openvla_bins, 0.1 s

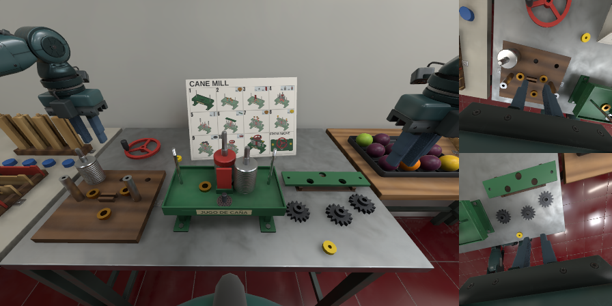R 337 12 347, 0 79 61, 100 0 -1, 21. L -355 -40 469, 1 79 61, 100 -1 -1, 30. Base. Head 0 38. Camera 433, 0 -79 -61

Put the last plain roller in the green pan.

128 128 128 128 128 128 48 110 130 133 128 128 128 69 128 128 128 128 128
